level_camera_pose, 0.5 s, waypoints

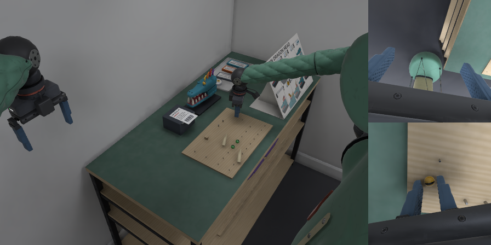R 232 973 1211, 0 100 0, -28 0 -96, 25. L -360 509 578, 0 100 0, 58 0 81, 110. Base. Camera 1007, -2 65 76, 100 4 0
R558743553500600500472500404025 L410627395500600500558500581110 B500500500

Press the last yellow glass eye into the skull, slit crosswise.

R558746553500600500472500404025
